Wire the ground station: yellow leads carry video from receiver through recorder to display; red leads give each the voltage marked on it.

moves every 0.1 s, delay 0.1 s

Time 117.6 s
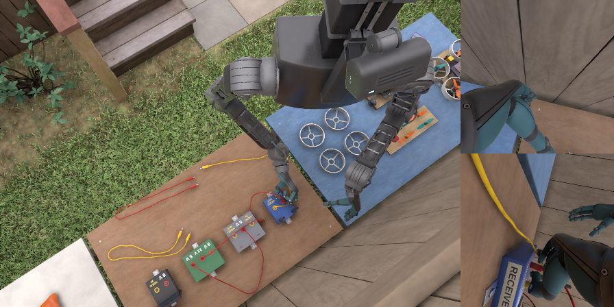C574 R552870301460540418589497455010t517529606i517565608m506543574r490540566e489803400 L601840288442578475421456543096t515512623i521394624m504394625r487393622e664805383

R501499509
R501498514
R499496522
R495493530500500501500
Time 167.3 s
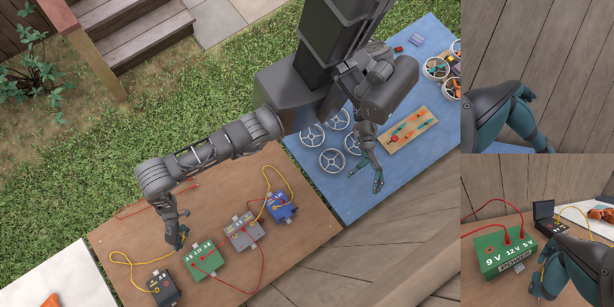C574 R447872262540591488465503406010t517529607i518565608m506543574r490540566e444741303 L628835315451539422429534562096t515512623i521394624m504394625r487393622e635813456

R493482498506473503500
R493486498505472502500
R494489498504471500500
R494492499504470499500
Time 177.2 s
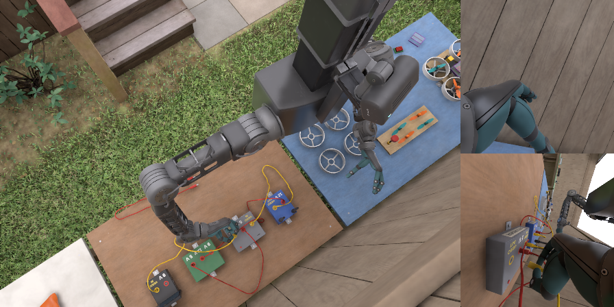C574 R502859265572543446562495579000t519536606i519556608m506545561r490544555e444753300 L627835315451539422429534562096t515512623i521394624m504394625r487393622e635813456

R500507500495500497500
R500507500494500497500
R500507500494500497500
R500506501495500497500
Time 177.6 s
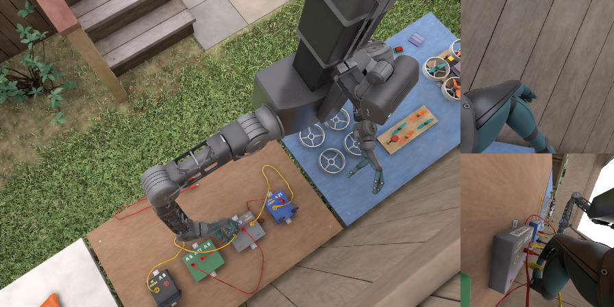C574 R502861265574536443562499579000t519536606i519556608m506545561r490544555e444756300 L628835315451539422429534562096t515512623i521394624m504394625r487393622e635813456

R500506501496500498500
R500504500496500499500
R500503500498500499500t501514493i503487492m500500501r500499501
hold
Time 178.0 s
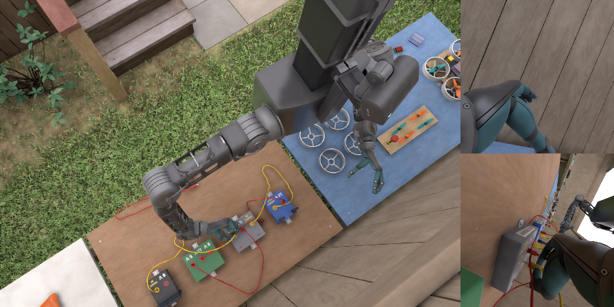C574 R502863265575530441561502579000t519536606i519556608m506545561r490544555e445760299 L628835315451539422429534562096t515512623i521394624m504394625r487393622e635813456

hold
hold
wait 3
R500501500
hold
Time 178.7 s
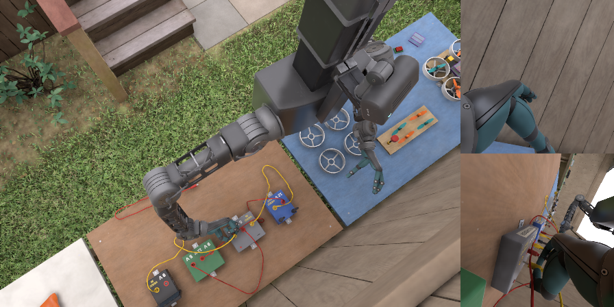C574 R502863265575530441562502579000t518536606i519556608m506545562r490543556e445761299 L628835315451539422429534562096t515512623i521394624m504394625r487393622e635813456

R500502500
R500503500
R500504500
R500503500
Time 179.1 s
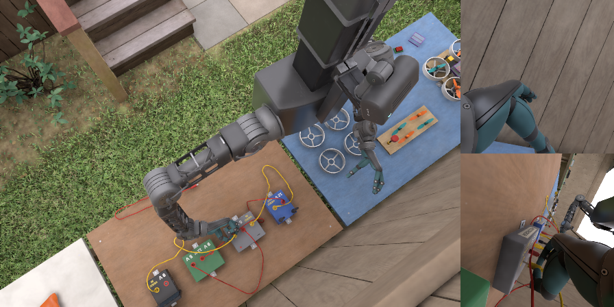C574 R502864265575530441561502579000t518536606i519556608m506545562r490543556e445761299 L627835315451539422429534562096t515512623i521394624m504394625r487393622e635813456

R500502500
R500502500
hold
Rt501515491i503485491
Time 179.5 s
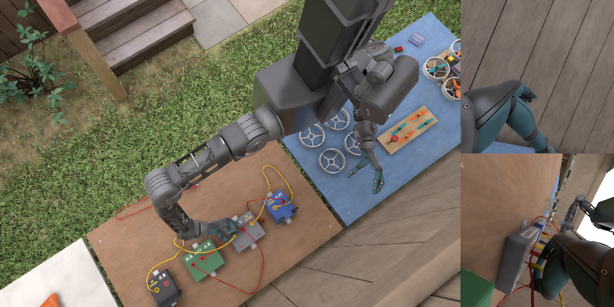C574 R502865265575530441561502579000t518536606i518556608m506545562r490543556e445762299 L627835315451539422429534562096t515512623i521394624m504394625r487393622e635813456

Rt502518489i504483488
Rt502521487i504480486
Rt503523484i505478483
Rt503526482i506476481
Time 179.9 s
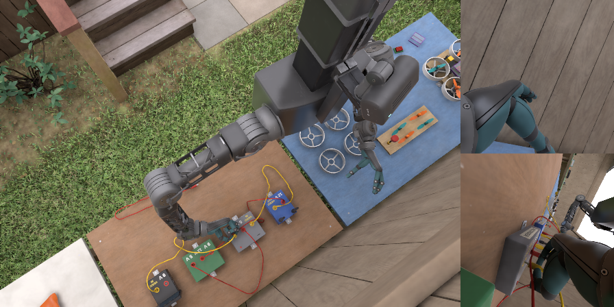C574 R502865265575530441562502579000t518536606i519557608m506545562r490543556e445762299 L628835315451539422429534562096t515512623i521394624m504394625r487393622e635813456

Rt504528479i506474478
hold
R500501500t503525481i506475480
R500502500t504528479i507473478
R499504501
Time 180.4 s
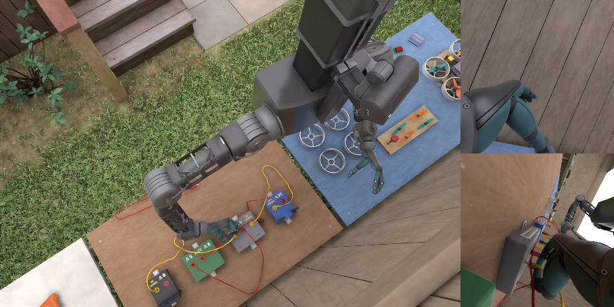C574 R502865265575530441562502579000t518537606i518557608m506545562r490543556e445762299 L627835315451539422429534562096t515512623i521394624m504394625r487393622e635813456

R499506502t504528478i507473477
R499507503i507472477
R498507503
R498508504
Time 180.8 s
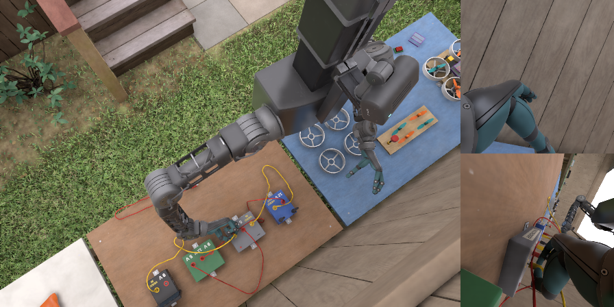C574 R502867265575530441562502579000t517538606i518557609m506545562r490543556e445764299 L627835315451539422429534562096t515512623i521394624m504394625r487393622e635813456

R498509504
R498509504
R499509504
hold
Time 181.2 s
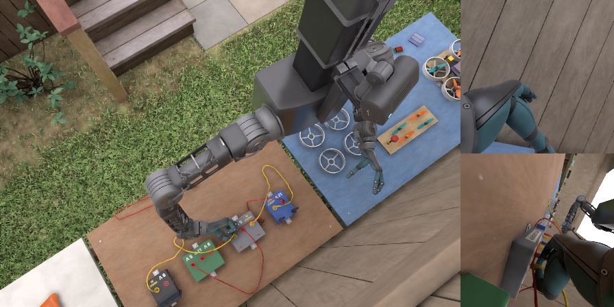C574 R502868265575530441562502579000t514538606i518558609m506545562r490543556e445765299 L627835315451539422429534561096t515512623i521394624m504394625r487393622e635813456

hold
hold
R498506505
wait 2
R499504503
R500502501
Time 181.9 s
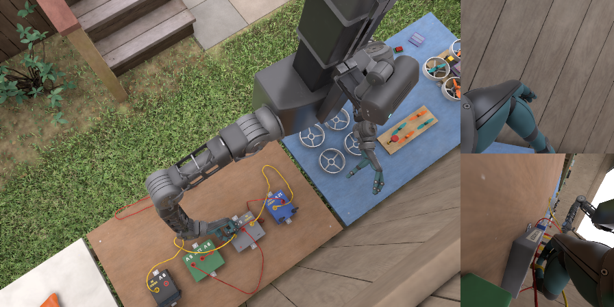C574 R502868265575530441562502579000t514538606i518558609m506545562r490543556e445766299 L627835314451539422429534561096t515512623i521394624m504394625r487393622e635814456

R500501500500500501500
R501500500
hold
hold
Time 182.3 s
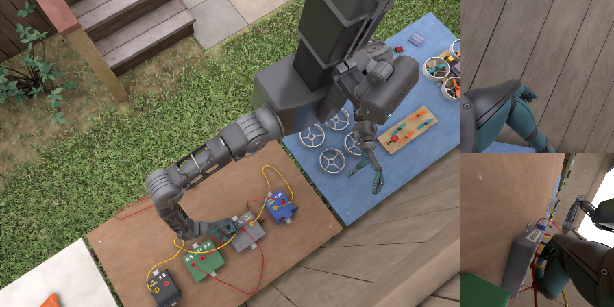C574 R502868265575531441562502579000t515538606i518557609m506545562r490543556e445765299 L627835315451539422429534562096t515512623i521394624m504394625r487393622e635814456

R500502501
R499503502
R499505503
R498507504
R498508504
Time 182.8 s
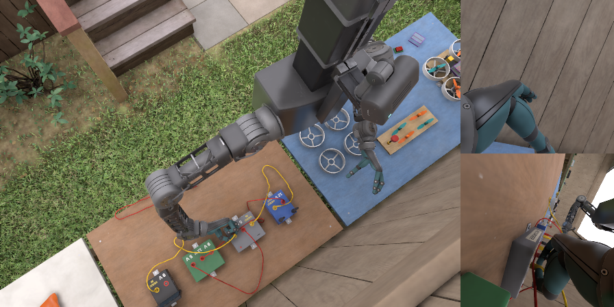C574 R502868265575530441562502579000t515538606i518557609m506545562r490543556e445765299 L627835315451539422429534561096t515512623i521394624m504394625r487393622e635813456

R498508505
R498508505
R498508505
R498508506
hold
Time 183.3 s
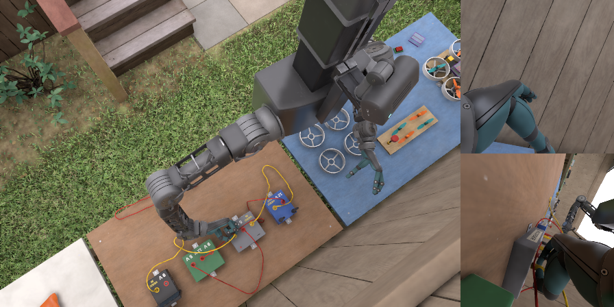C574 R502869265575530441562502579000t513538606i518558609m506545562r490543556e446766299 L627835314451539422429534561096t515512623i521394624m504394625r487393622e635813456

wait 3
R498505504i508471475
R499503502501500502500
R500501501502500503500
R500499500502500504500
R500499500502500504500
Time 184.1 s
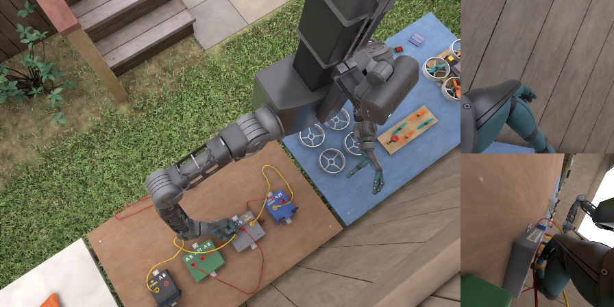C574 R502869265574533441562501579000t514538606i518558609m506545562r490543556e445765299 L627835315451539422429534562096t515512623i521394624m504394625r487393622e635814456

R500499500502500503500
R500499500502500502500
R500499500501500502500
hold
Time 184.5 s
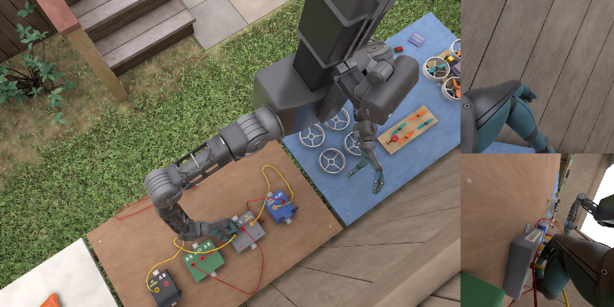C574 R502869265573538443562501579000t515538606i518558609m506545562r490543556e445763299 L628835315451539422429534562096t515512623i521394624m504394625r487393622e635814456

hold
hold
Rt507525481i507473478m500500501
Rt504514491i503485489m500499505r500498504
Rt503498499i501501497m500498510r500497507
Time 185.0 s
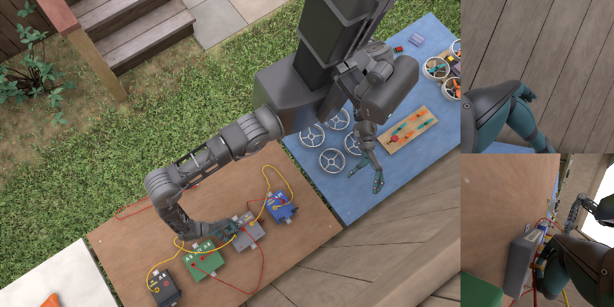C574 R502869265572538443562502579000t515538606i518557609m506545563r490543556e445762299 L628835315451539422429534562096t515512623i521394624m504394625r487393622e635813456

Rt502492501i499507498m500500508r500499506
Rt502491502i499508499m500500506r500499506
Rt501491501i498507500m500500503
Rt500497499i499502500
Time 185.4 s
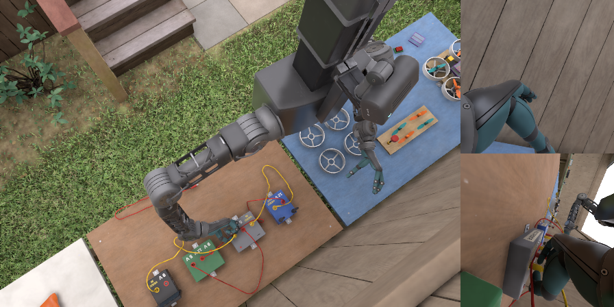C574 R502869265572539443562502579010t518530607i518564607m506544573r490540564e445762299 L627835315451539422429534562096t515512623i521394624m504394625r487393622e635813456

Rt500500499r500500501
hold
Rt500501500
R499500501
R497500502
R493499506
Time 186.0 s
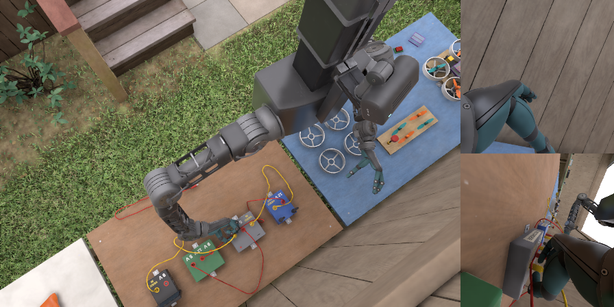C574 R502869265572539443562502579011t518529606i517565607m506544574r490540566e445762299 L628835315451539422429534562096t515512623i521394624m504394625r487393622e635813456

R489498510
R483496516
R477494521
R472493527503502501500
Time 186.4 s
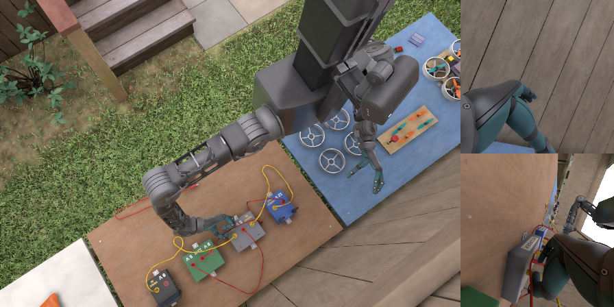C574 R496867270572539443562502579010t518529606i517565607m506544574r490540566e444760300 L628835315451539422429534562096t515512623i521394624m504394625r487393622e635813456

R468490531509505502500
R468489533515509503500
R471490530519512505500
R475491527522514505500
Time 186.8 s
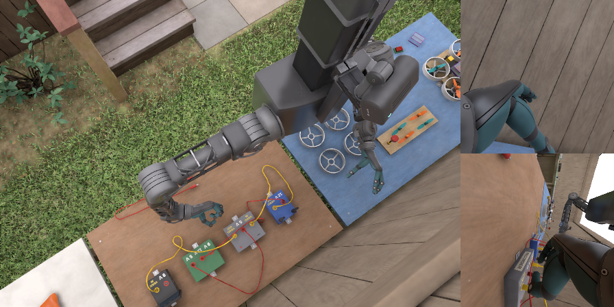C574 R483864284565550443569493572011t518529606i517565607m506544574r490540566e444752301 L627835315451539422429534562096t515512623i521394624m504394625r487393622e635813456

R477492525523515504500
R478493524523516504500
R479494523523516504500
R480495522523517504500
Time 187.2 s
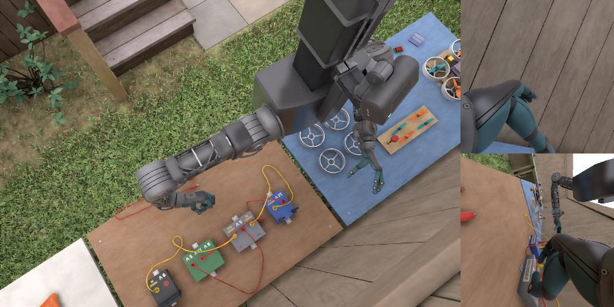C574 R472861295549572451584477549011t518529606i517565607m506544574r490540566e444744301 L627835315451539422429534562096t515512623i521394624m504394625r487393622e635813456

R480496522523518503500
R481496521522519502500
R481497521522520502500
R482498520522520502500
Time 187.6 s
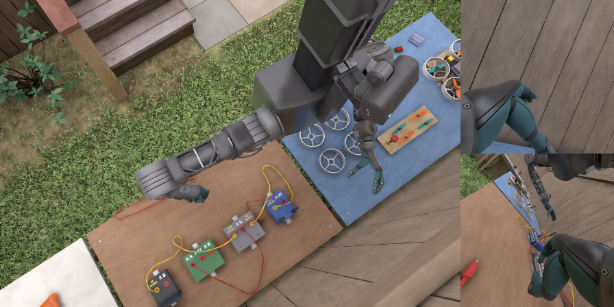C574 R464860304535588467594469515011t518529606i517565607m506544574r490540566e445740301 L628835315451539422429534562096t515512623i521394624m504394625r487393622e635813456

R483498520521520501500
R483499520520521500500
R483501520520522500500
R484502519520522499500
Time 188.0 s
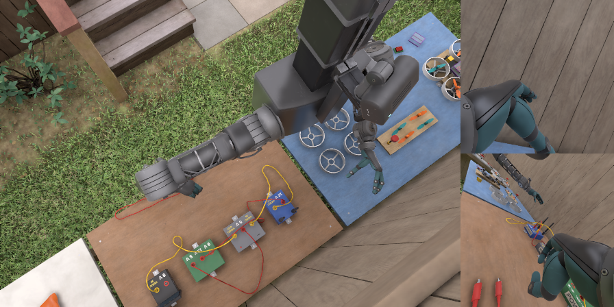C574 R456860314527595487593470477011t518529606i517565607m506544574r490540566e445740300 L627835315451539422429534562096t515512623i521394624m504394625r487393622e635813456

R485503518520523499500
R485504518519523498500
R486506518518524498500
R487508518518524498500
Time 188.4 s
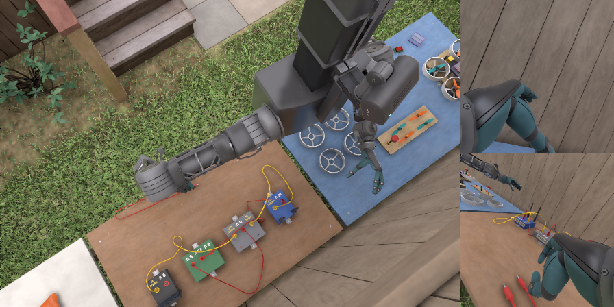C574 R449861322529596505578480440011t518529606i517565607m506544574r490540566e445744301 L627835315451539422429534562096t515512623i521394624m504394625r487393622e635813456

R488511517517525497500
R490515515515523497500
R493517513513520497500
R496518510509515497500
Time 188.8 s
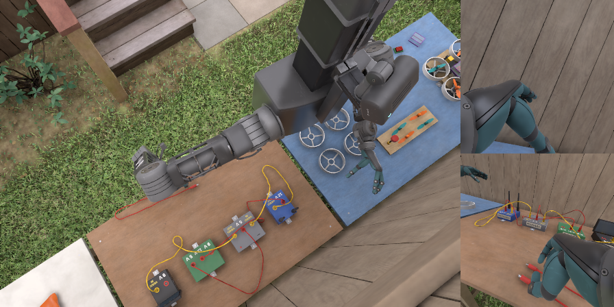C574 R445867330537591517551495414011t518529606i517565607m506544574r490540566e443752302 L627835315451539422429534562096t515512623i521394624m504394625r487393622e635813456

R499518507505509499500
R501517504503504500500
R501514501
R501510500
